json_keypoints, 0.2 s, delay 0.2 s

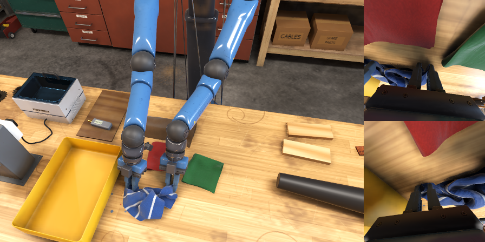R 803 -158 898, 36 -10 -93, 26 96 0, 19. L 788 -8 898, 54 -5 -84, 9 100 0, 17. Camera 1181 131 1799, -61 -13 -78, -16 99 -4
{"right": {"points": [759.3, -145.7, 1009.2, 797.8, -176.7, 898.1, 807.9, -139.5, 898.0]}, "left": {"points": [722.9, -1.8, 998.2, 789.9, 10.8, 897.7, 786.4, -26.5, 897.7]}}

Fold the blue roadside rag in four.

{"right": {"points": [759.7, -143.5, 1006.0, 798.2, -172.2, 894.8, 806.7, -140.9, 894.4]}, "left": {"points": [723.7, -3.0, 996.7, 790.7, 7.5, 896.2, 787.6, -25.7, 896.2]}}
